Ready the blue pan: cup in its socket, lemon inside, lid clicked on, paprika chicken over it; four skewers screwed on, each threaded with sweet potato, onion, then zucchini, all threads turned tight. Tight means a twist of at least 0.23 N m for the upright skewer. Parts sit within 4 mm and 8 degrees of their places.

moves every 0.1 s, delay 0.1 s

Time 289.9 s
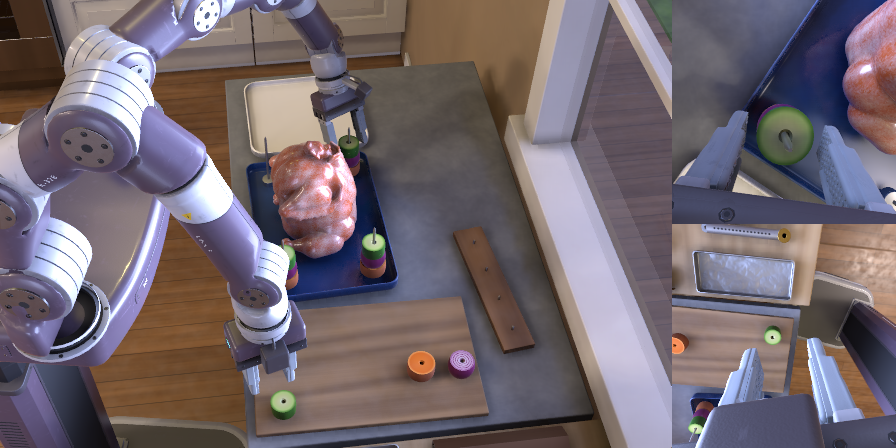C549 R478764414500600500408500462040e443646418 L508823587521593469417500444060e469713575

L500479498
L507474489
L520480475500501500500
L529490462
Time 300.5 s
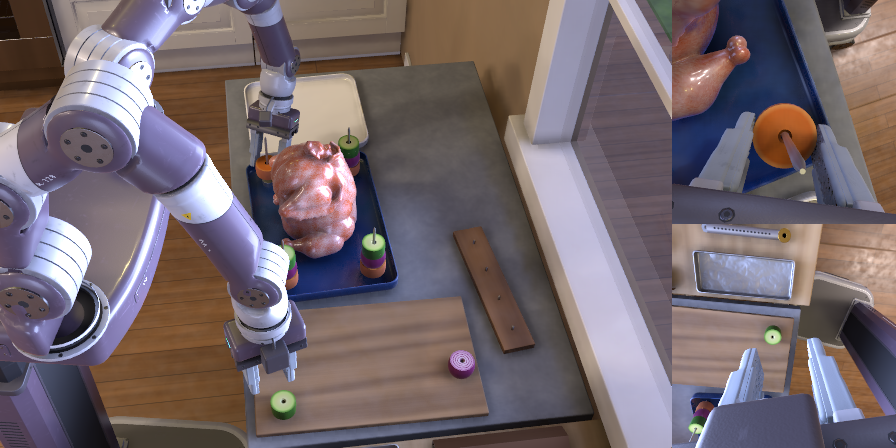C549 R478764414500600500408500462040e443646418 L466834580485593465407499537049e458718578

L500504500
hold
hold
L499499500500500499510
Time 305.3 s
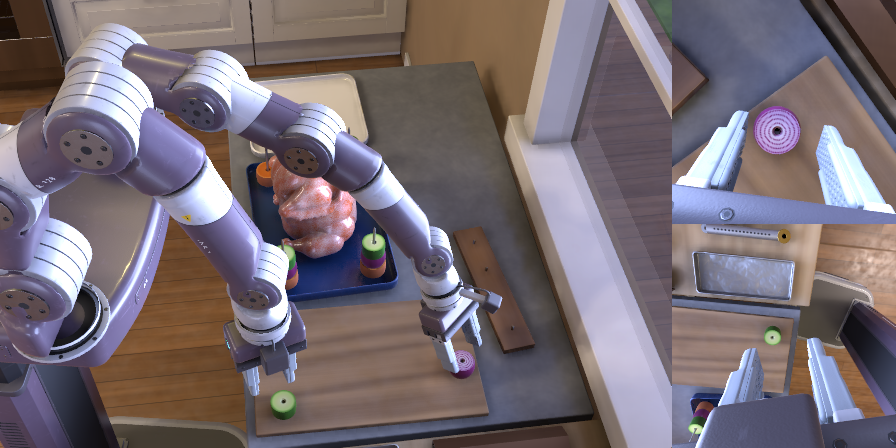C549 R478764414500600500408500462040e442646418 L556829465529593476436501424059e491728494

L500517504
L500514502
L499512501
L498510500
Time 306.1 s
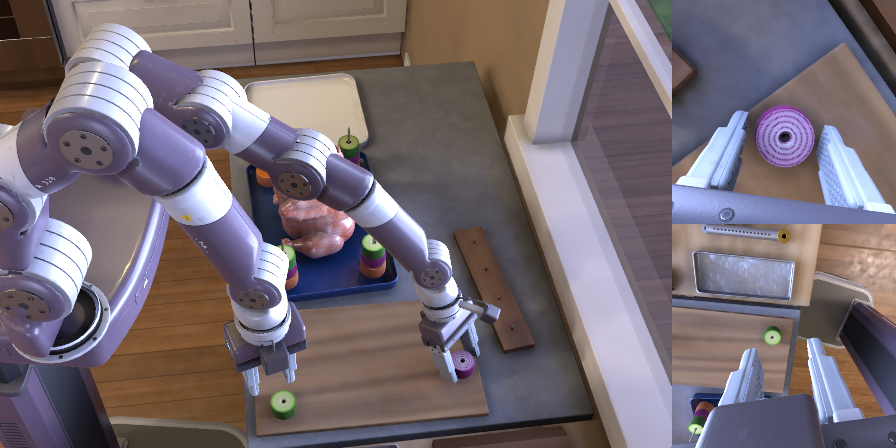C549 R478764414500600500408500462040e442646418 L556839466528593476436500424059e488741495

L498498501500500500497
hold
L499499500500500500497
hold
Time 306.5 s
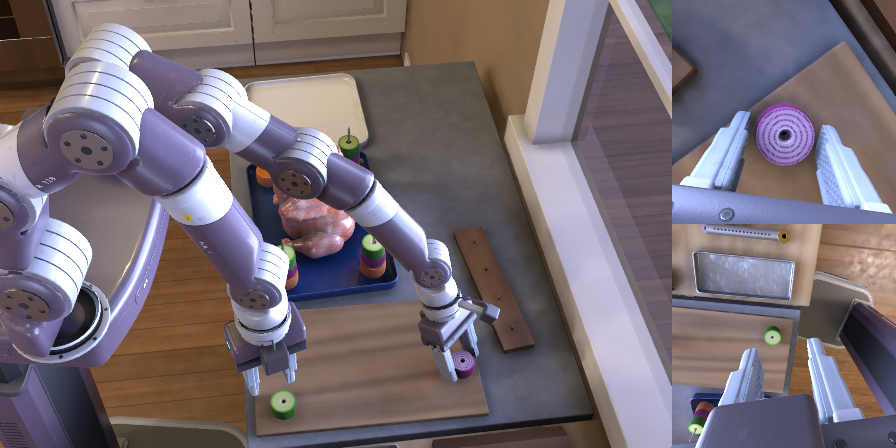C549 R478764414500600500408500462040e442646418 L556839466528593476436500424054e488741495

L499499501500500500497
hold
L498498501500500499497
hold
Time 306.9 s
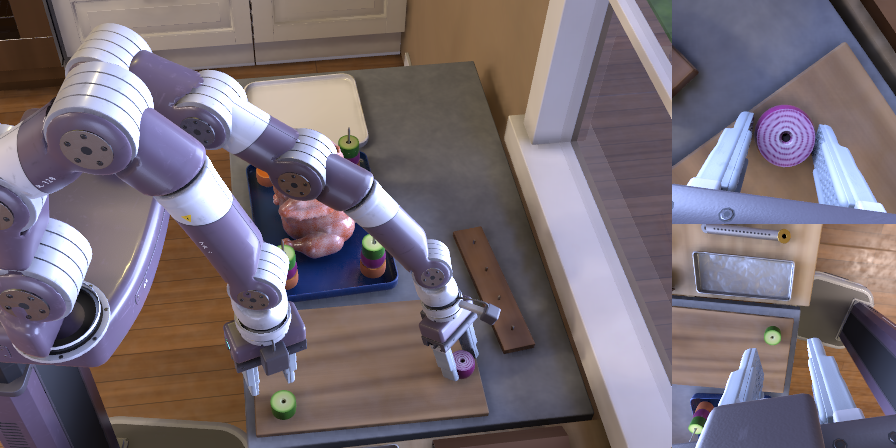C549 R478764414500600500408500462040e442646418 L556839466529593476436500424048e488740495

L499499500500500500497
hold
L499491500
L498476501
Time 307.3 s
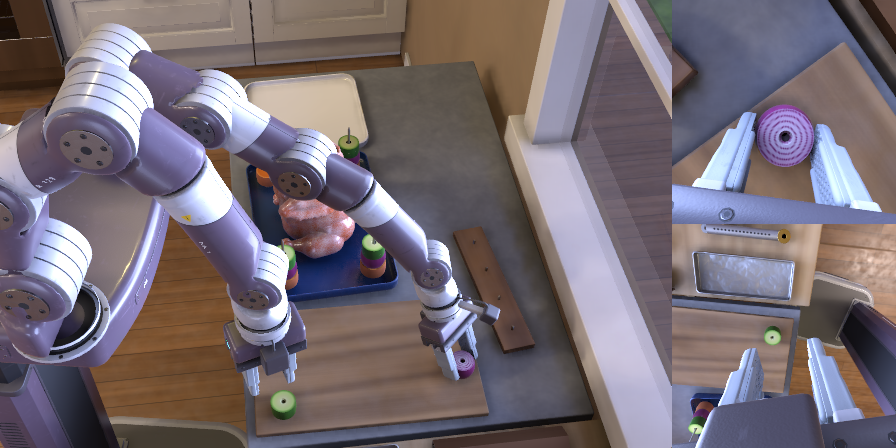C549 R478764414500600500408500462040e442646418 L556838466528593476436500424046e489739495

L492462502500500500497
L478453505501500502500
L464453508502501505500
L453458513503501506500
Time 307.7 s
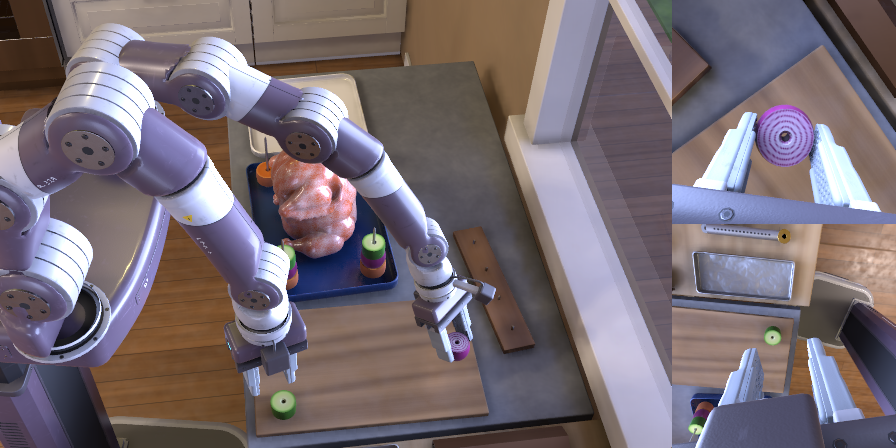C549 R479764414500600500408500462040e442646418 L548820467526594477435499424046e491711494

L447466517503500508500
L445471520503500509500
L444476523503501510500
L444480526503501510500
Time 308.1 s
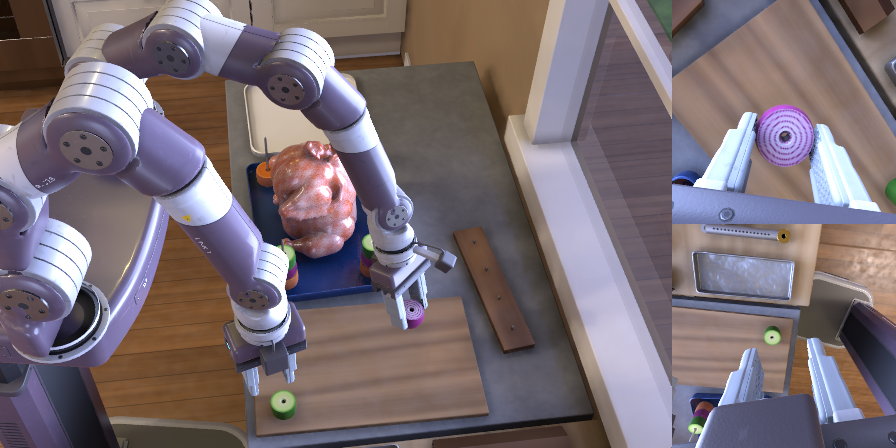C549 R478764414500600500408500462040e443646418 L526807475516597481435496424046e486690496

L444483529503500510500
L445485531502500510500
L446487534502500510500
L447489536501501510500
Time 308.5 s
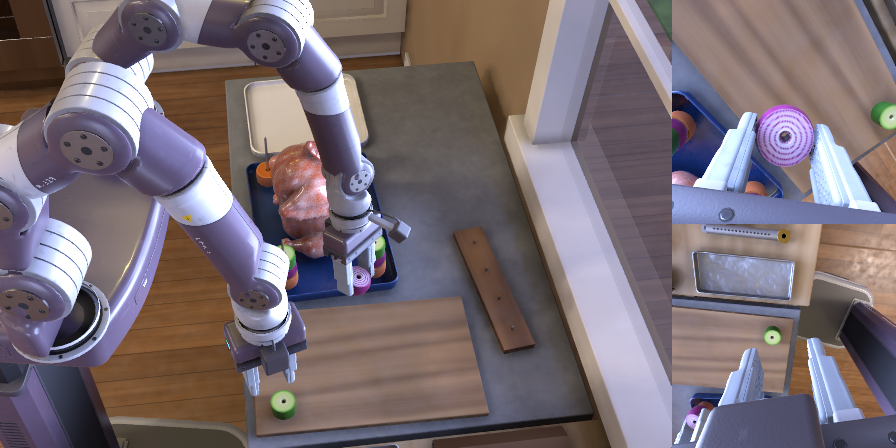C549 R478764414500600500408500462040e443646418 L504801488503599484436489424046e479678503

L449491539500500510500
L450492541499500509500
L452494544497500508500
L454496546494499506500
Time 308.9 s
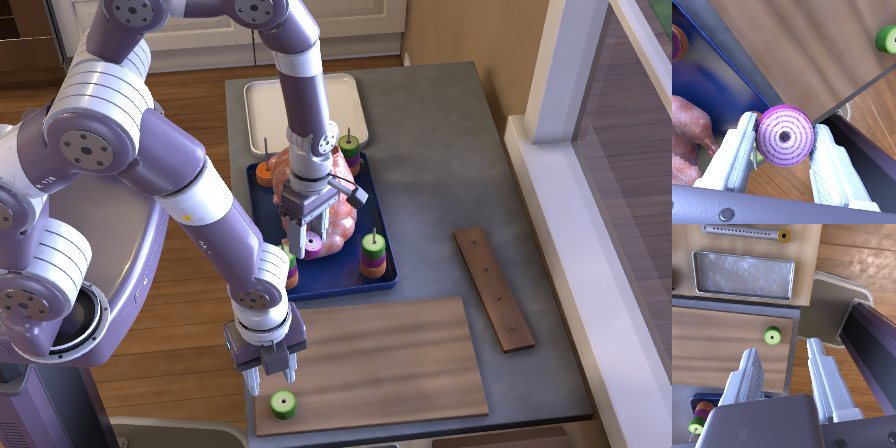C549 R478764414500600500408500462040e443646418 L484797505492598481438480424046e473673516

L457497550492499504500
L460498552491499501500
L464500553490498497500
L467501556490498494500
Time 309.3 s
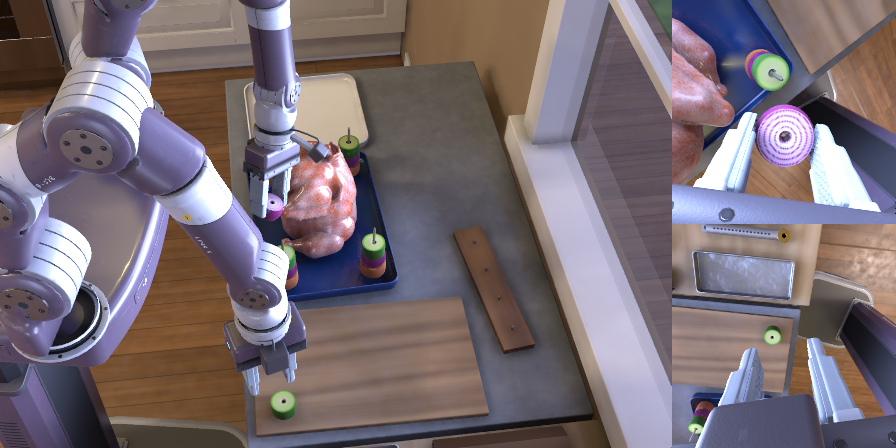C549 R478764414500600500408500462040e443646418 L467796526492594467440469427046e462673541

L472503558492499490500
L477504559496499488500
L481505560500499487500
L485507561505500486500
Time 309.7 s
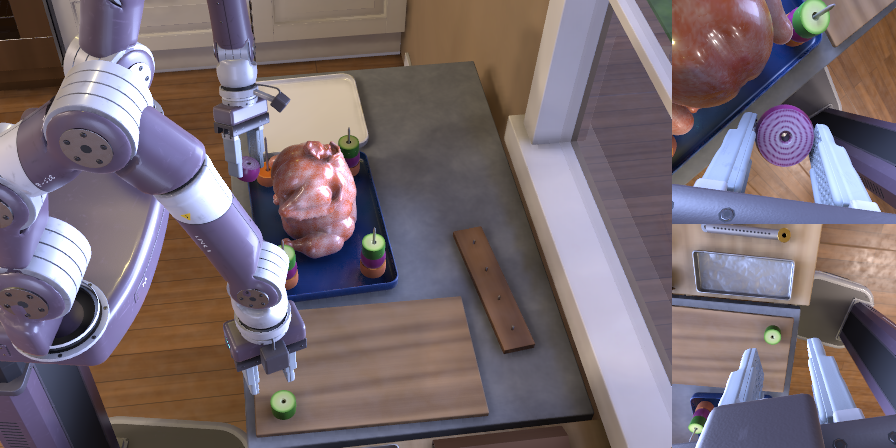C549 R478764414500600500408500462040e443646418 L458798552509591459436474428046e444678562

L490507558508500487500
Re499500500 L494507554511500489500e475512511
L497506545511500491500
L499504533509500494500
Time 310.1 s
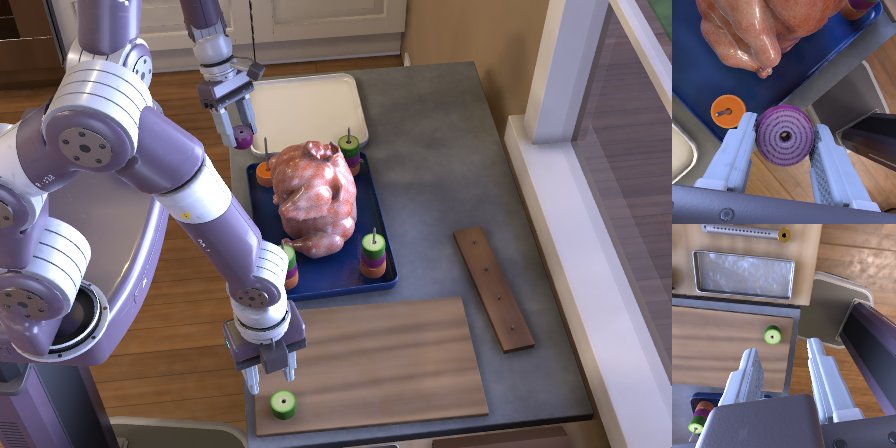C549 R478764414500600500408500462040e443646418 L455801574525592470433494426046e433683569

L499502519506500497500
L499501508
hold
L500499500501500500500
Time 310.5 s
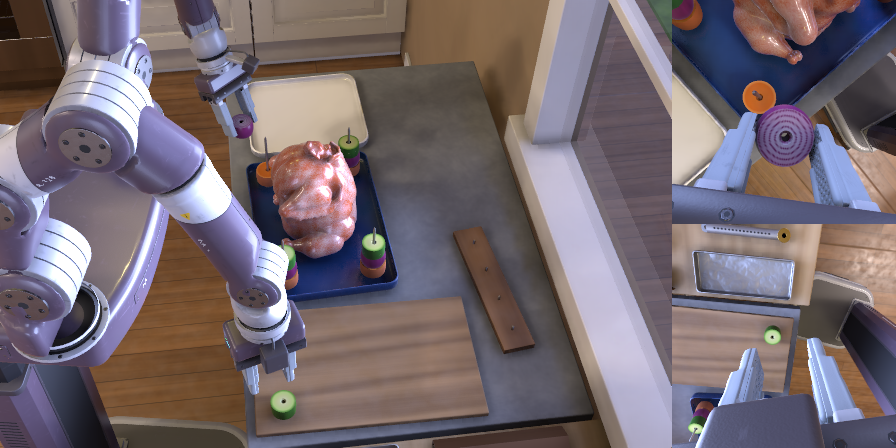C549 R478764414500600500408500462040e443646418 L455802579528593474433499426046e432684569

hold
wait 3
L500499498
hold
hold
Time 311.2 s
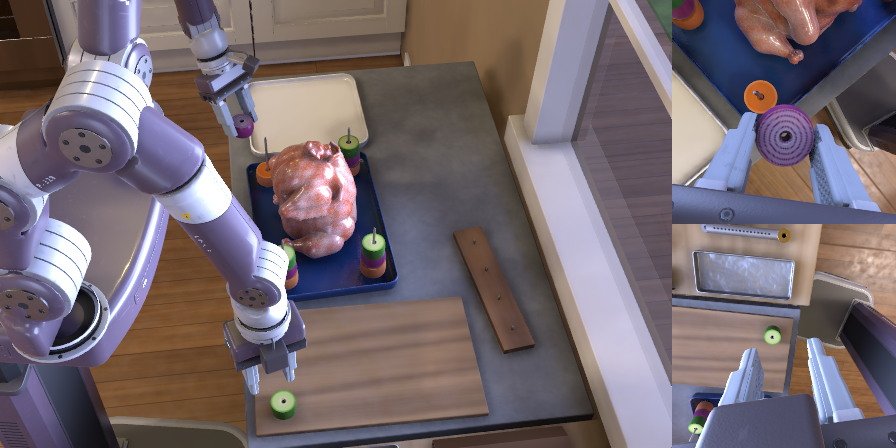C549 R478764414500600500408500462040e443646418 L455802579528593475433500426046e432684569

hold
L510499499
L522500500500500499500
L525503501
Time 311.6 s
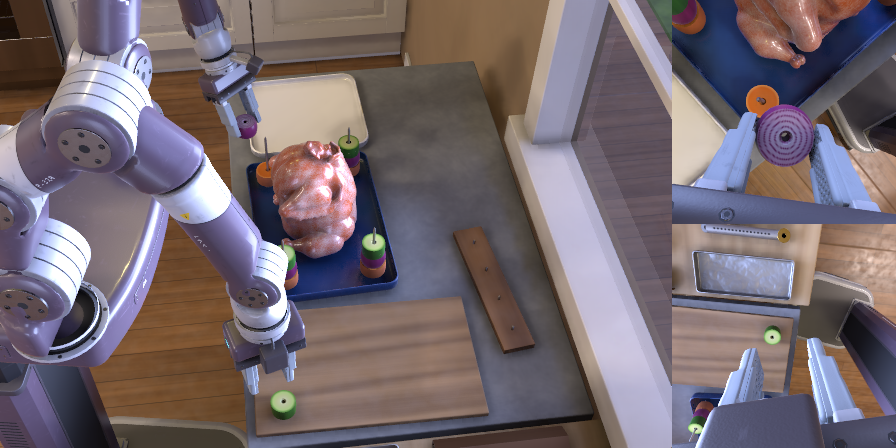C549 R478764414500600500408500462040e443646418 L460802579528593475433500426046e435684569

L522506501
L513510500
L504513500
L500516500
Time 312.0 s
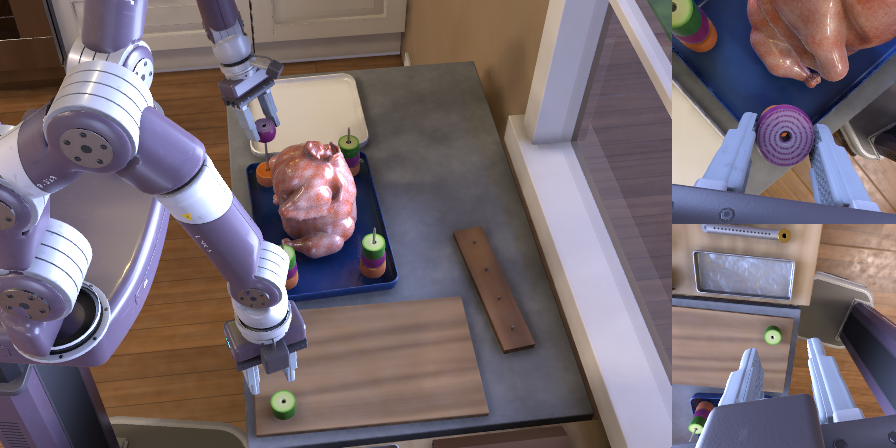C549 R479764414500600500408500462040e443646418 L466807580528593475433500426046e439689570

L499520499
L499527499
L499533499
L499534499
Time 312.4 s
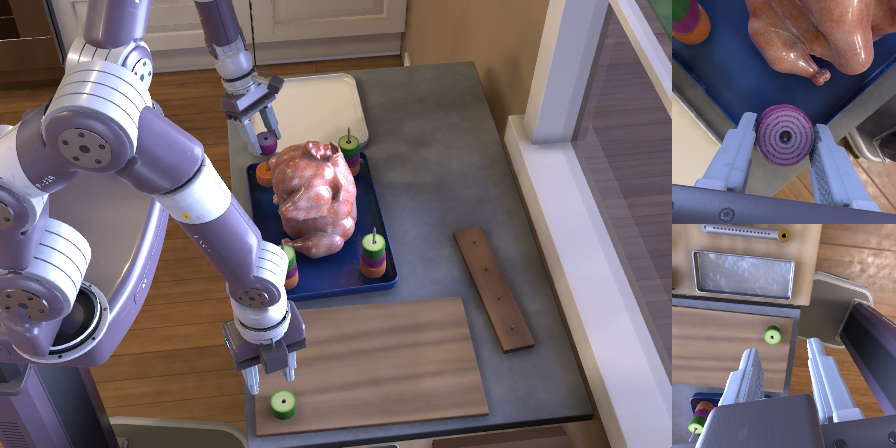C549 R478764414500600500408500462040e443646418 L466819580528593474433500426046e440700573

L500531499
L499523499
L499515499
L499507499
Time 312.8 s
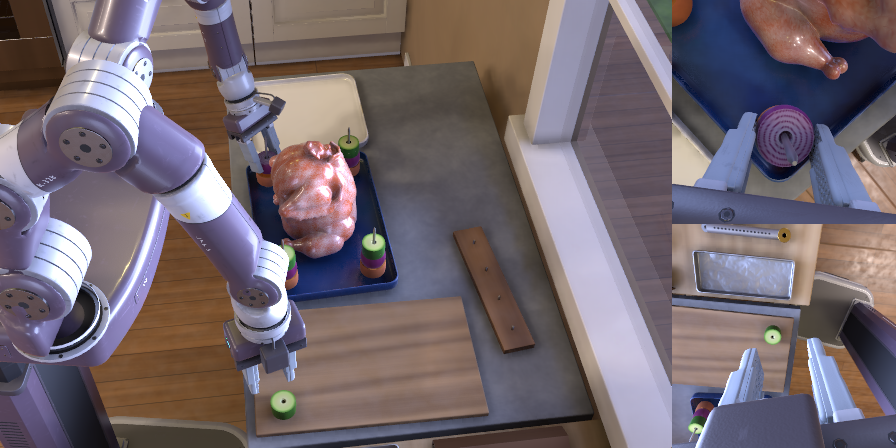C549 R478764414500600500408500462040e443646418 L466829580528592475433500426046e441710574

hold
hold
hold
L500499499500500500511
hold
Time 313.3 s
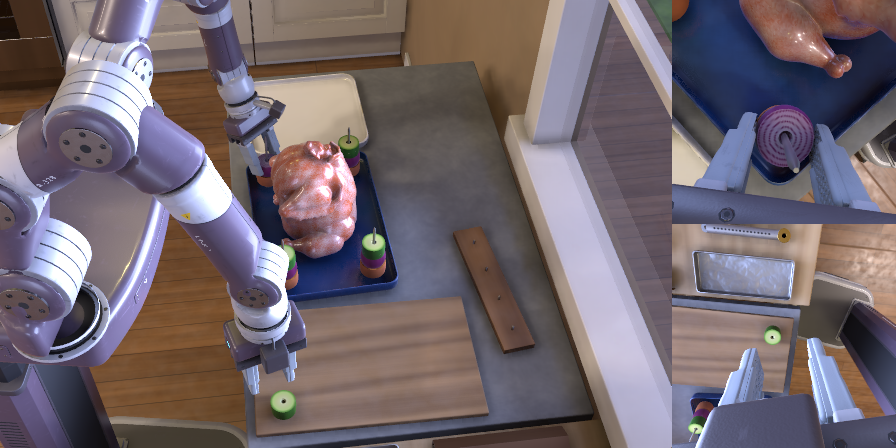C549 R478764414500600500408500462040e443646418 L466830580528593475433500426047e441711574

L499499499
hold
L499491499
L500476499
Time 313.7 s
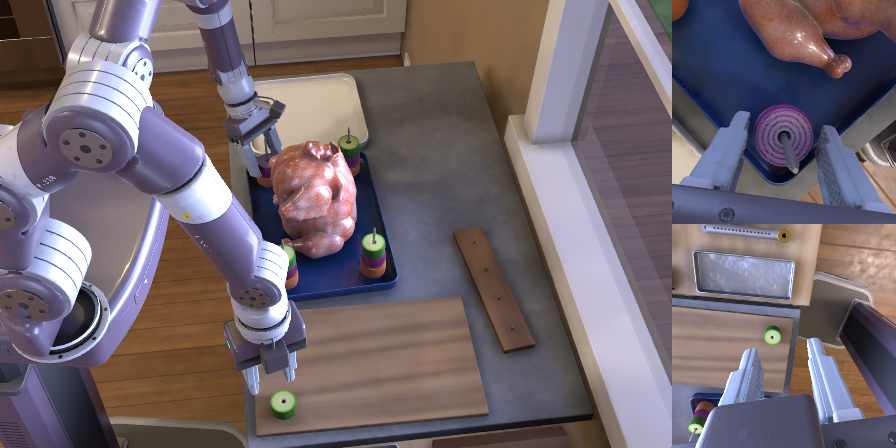C549 R478764414500600500408500462040e443646418 L466829579528593475433500426057e441709574

L500459499
L499445499
L499439499
L499441498
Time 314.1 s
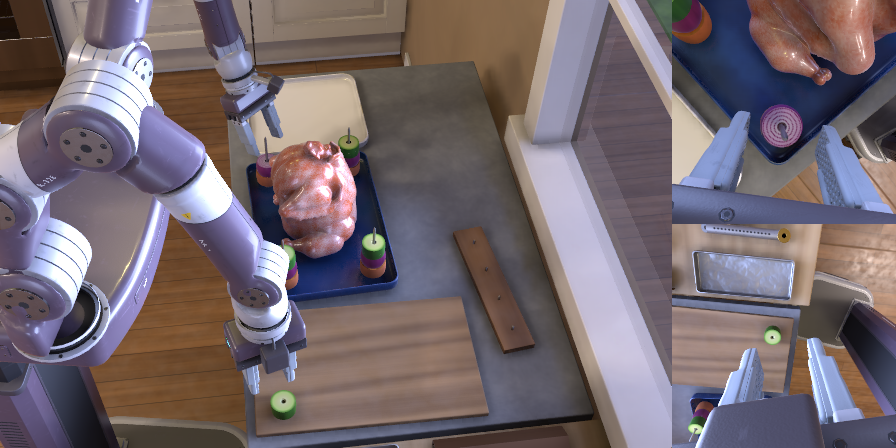C549 R478764414500600500408500462040e443646418 L466808580529593476433501426057e439690570

L498450488499503500500
L496462471499508500500
L494474454499512501500
L494484443499514501500
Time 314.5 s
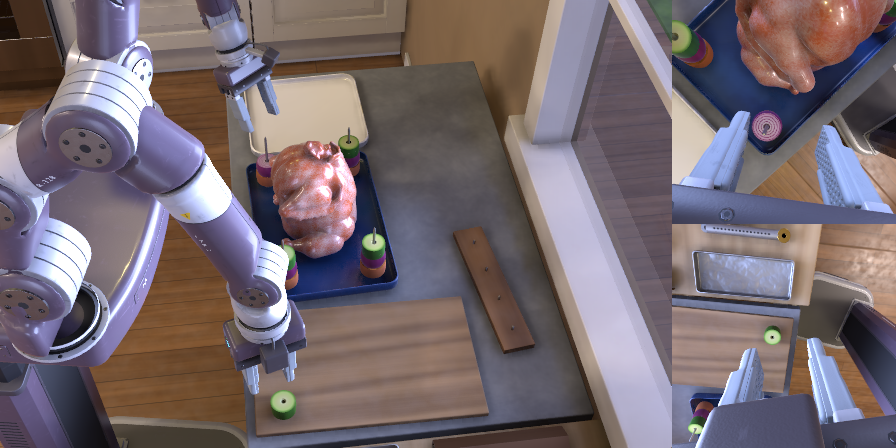C549 R478764414500600500408500462040e443646418 L465791569526593473426501432057e438674560

L495492437499516500500
L495497434499518500500
L496500434499519500500
L498502434499520500500
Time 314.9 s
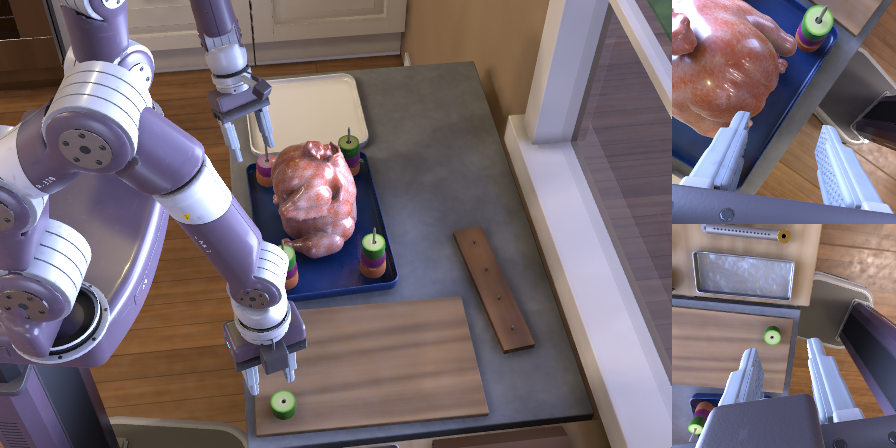C549 R478764414500600500408500462040e443646418 L463790543518593468412500452057e441669547

Re499500500 L500504434499521500500e520500470
Re503498500 L501505434498522500500e525502469
L502507435498522500500e524506463
L503509436499522499500e521509458
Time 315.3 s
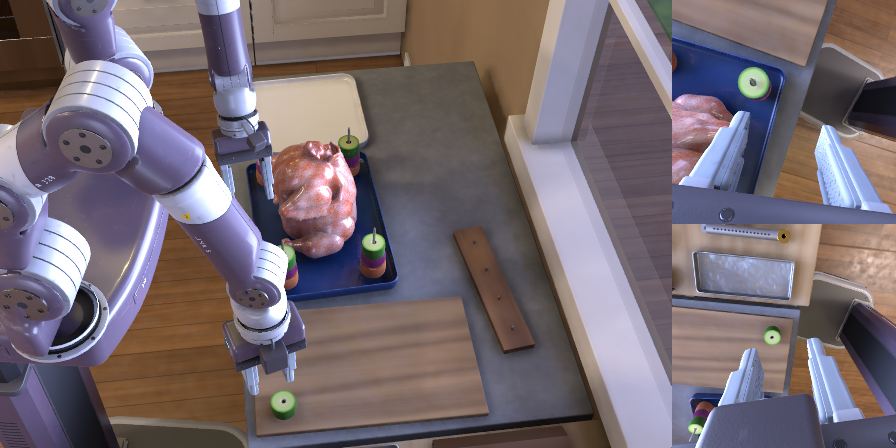C549 R478764414500600500408500462040e443646418 L464792515506593464402499482057e450670532

L504512435499523499500
L506513436498523499500
L507516438498522500500
L508520438499521500500
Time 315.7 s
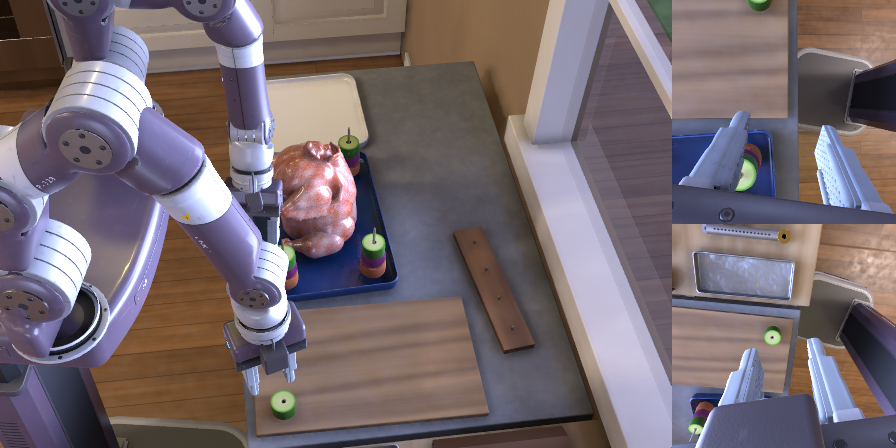C549 R478764414500600500408500462040e443646418 L466799489494593464401499515057e459676512

L510524440499520500500
L512527443498520499500
L513532446498519499500
L514535449498517499500
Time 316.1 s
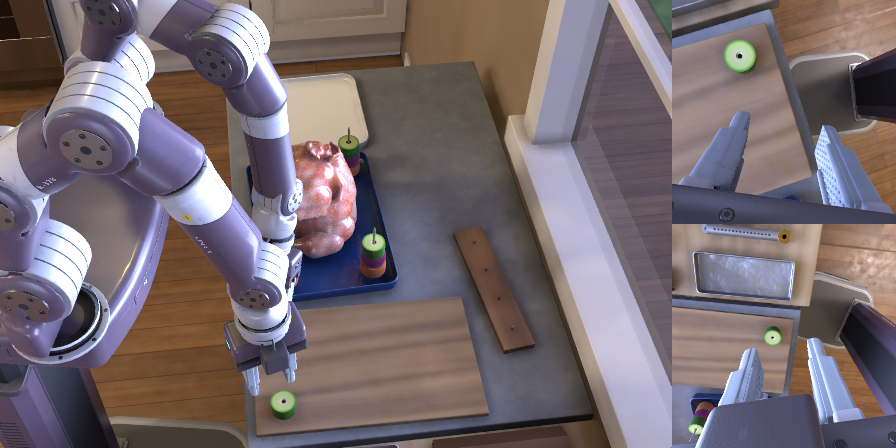C549 R478764414500600500408500462040e443646418 L471811465483593467410499543057e467689492

L514537454499515500500
L513537462499513500500
L511532470499510499500
L508523479499507499500
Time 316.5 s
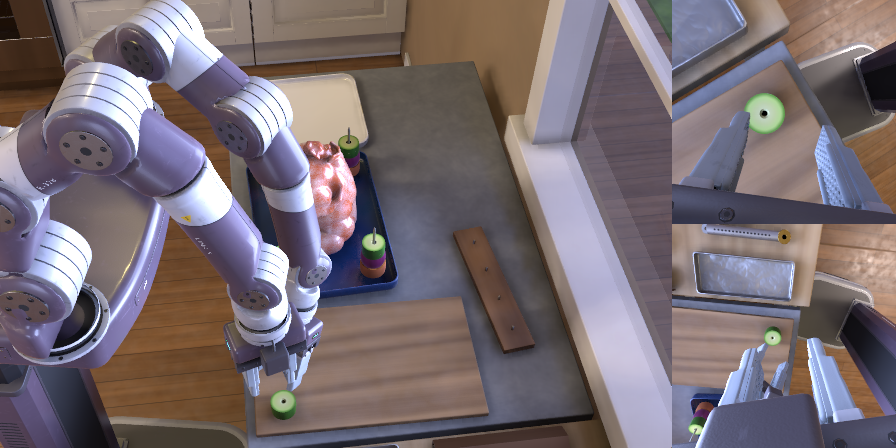C549 R479764413500600500408500462040e442646418 L477826449477593471420498560057e473706478

L504514488499504499500
hold
hold
hold
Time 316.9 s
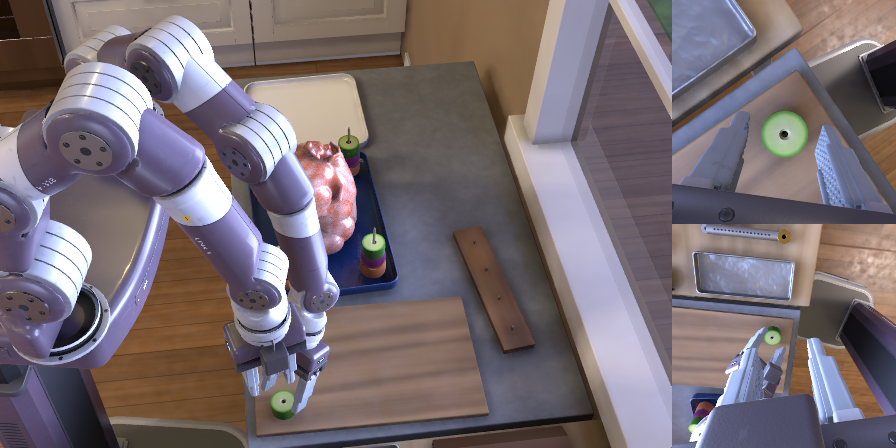C549 R478764413500600500408500462040e442646418 L478830446476593471422499563057e473711476

L500500500
L500501500500500500497
L499506502499500499500
L499512504
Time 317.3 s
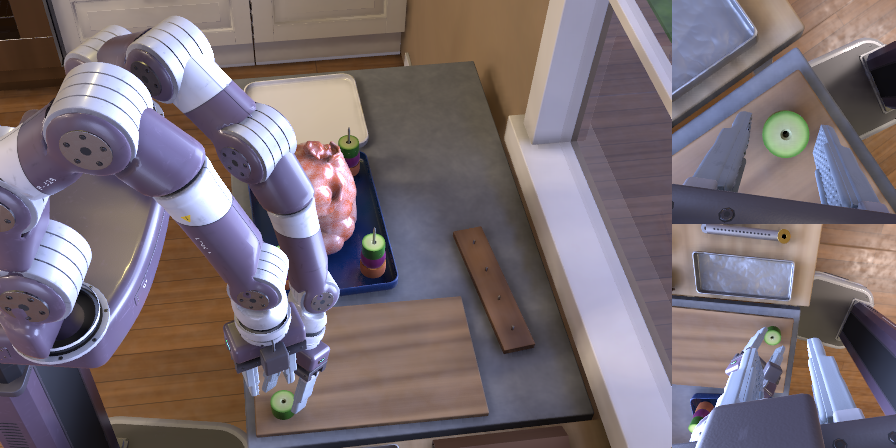C549 R478764413500600500408500462040e443646418 L478831446477593471422500562054e473712476

L499514504
L499512502
L499510501
L499509500
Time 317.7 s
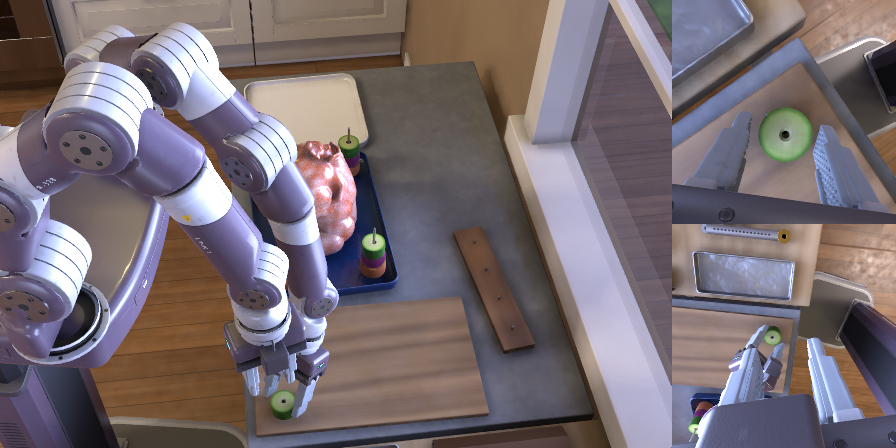C549 R478764414500600500408500462040e443646418 L478837446477593471422500562054e474718477

L500505500
hold
hold
hold
hold
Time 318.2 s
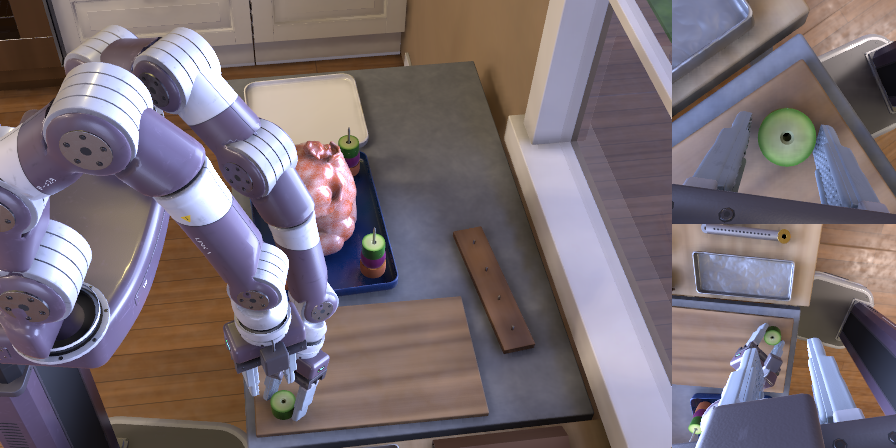C549 R478764413500600500408500462040e443646418 L478838446477593470422501562054e474719477

hold
L499499502
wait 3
L499500501500500500497
hold
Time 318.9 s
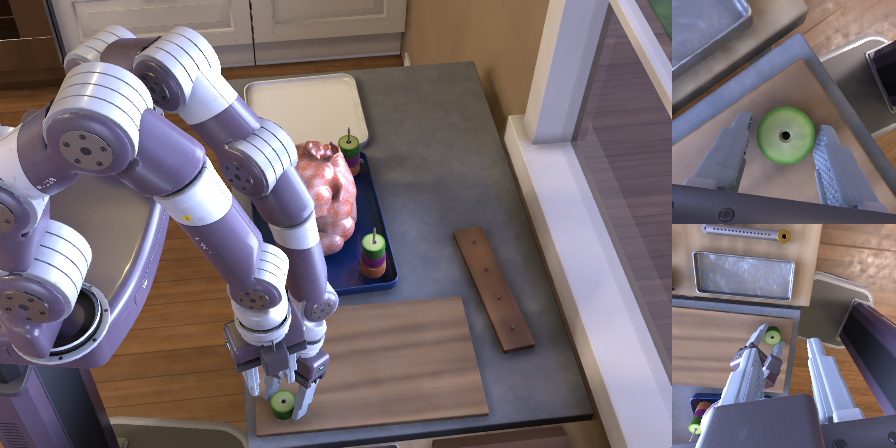C549 R478764413500600500408500462040e443646418 L478838447477593470422500562051e474719477

L500499501500500500497
hold
L499499501500500500497
hold
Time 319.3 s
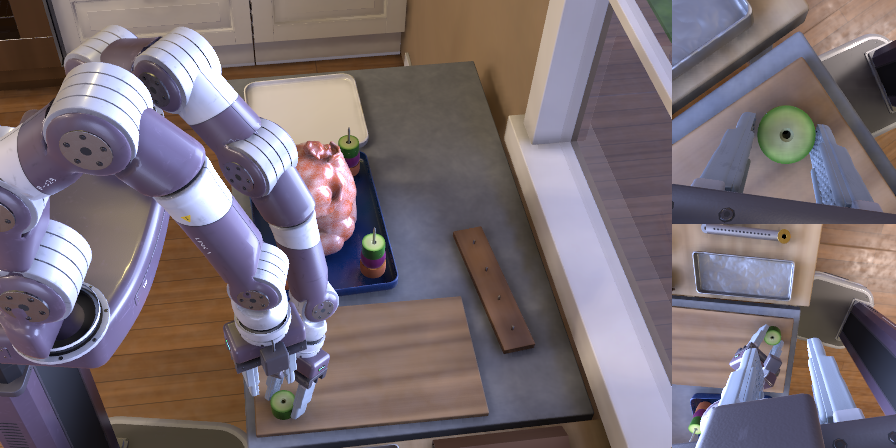C549 R478764413500600500408500462040e443646418 L478838447477593471422500562045e474719477

L499499500500500500497
hold
hold
L499499501500500500497
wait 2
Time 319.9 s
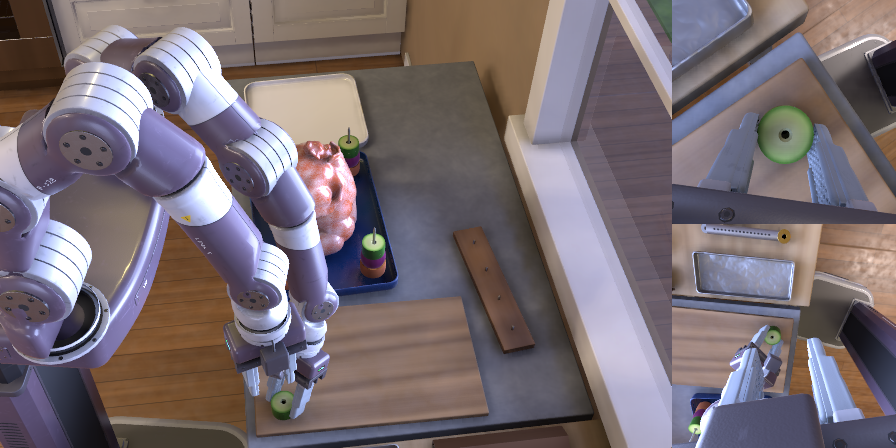C549 R478764413500600500408500462040e443646418 L478838447477593471422500562042e474719477

L499492501
L499477501
L496463507
L489454517
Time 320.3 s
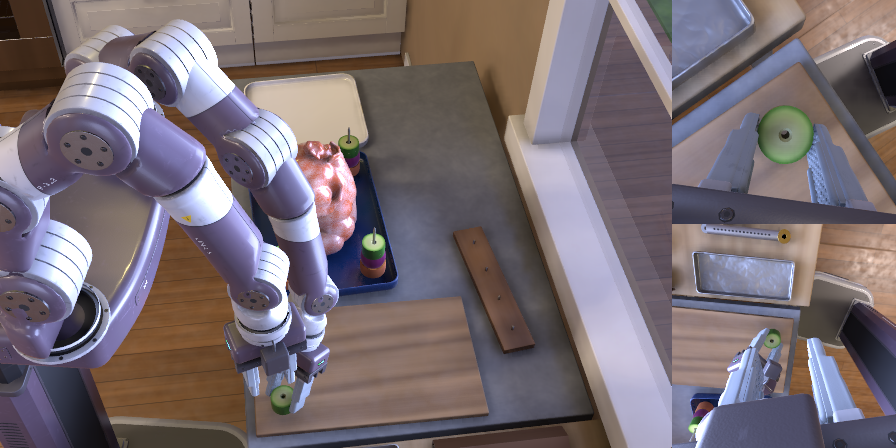C549 R479764413500600500408500462040e443646418 L478830448477593471422500562042e473710478

L482452528
L478457539
L476465547
L475471551
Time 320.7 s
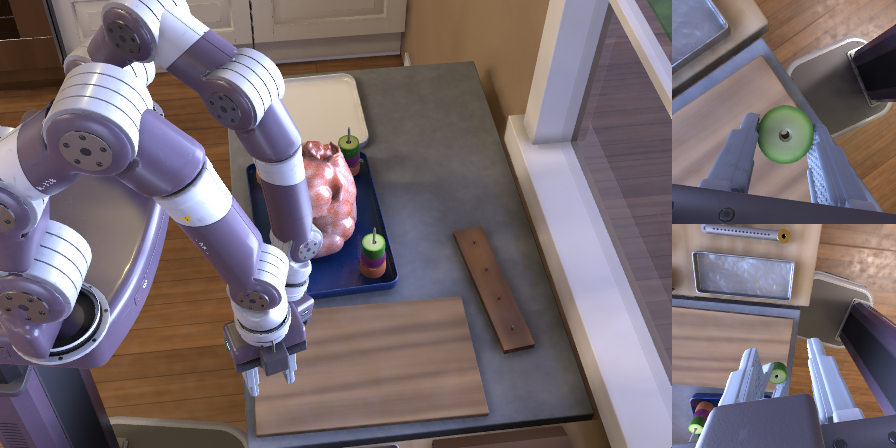C549 R478764413500600500408500462040e443646418 L470812463478593470422501562042e469690488

L476476554501500501500
L477480556
L478483558
L480485559501500501500
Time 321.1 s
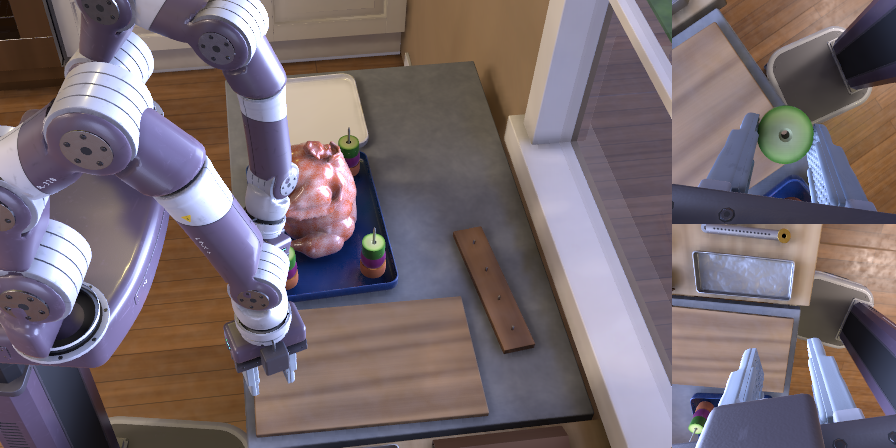C549 R478764414500600500408500462040e443646418 L461802486478593470421501562042e464680506

L482487560
L484490560
L486492561
L487494562502500501500
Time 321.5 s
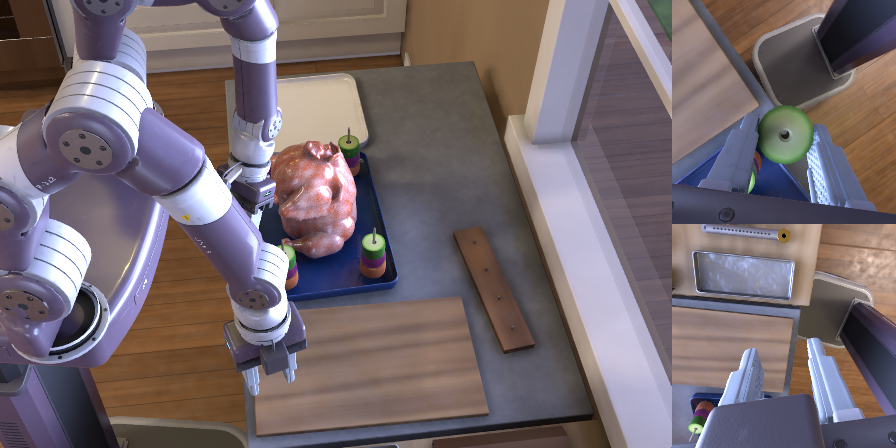C549 R478764414500600500408500462040e443646418 L455797511478592469421502561042e462675528

L490495562
L493497563
L496499563
L498500563502500501500
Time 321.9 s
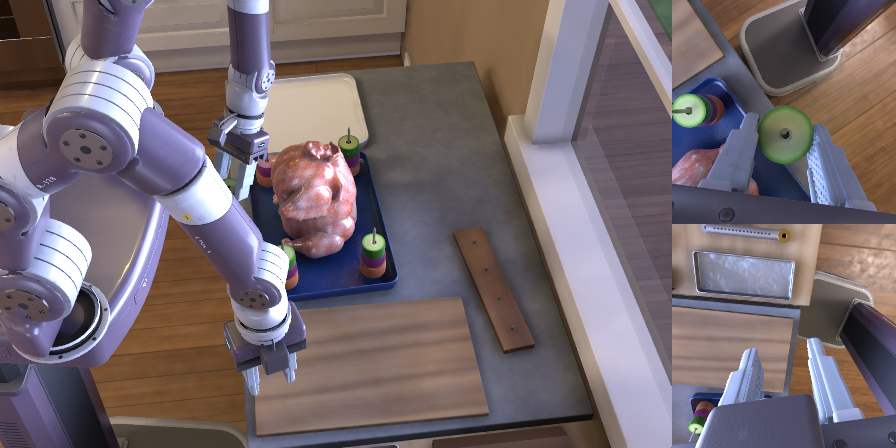C549 R478764414500600500408500462040e443646418 L452796538478592469421502561042e459674550

L502501562
L505503562
L509504562
L513506561
